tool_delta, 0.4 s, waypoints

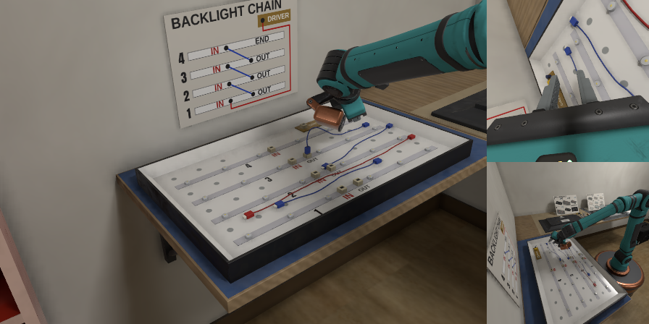R 262 455 1068, 31 69 65, 24 61 -76, 31. Camera 554, -3 48 88, 100 7 0

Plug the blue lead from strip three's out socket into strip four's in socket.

R522483542482520453500
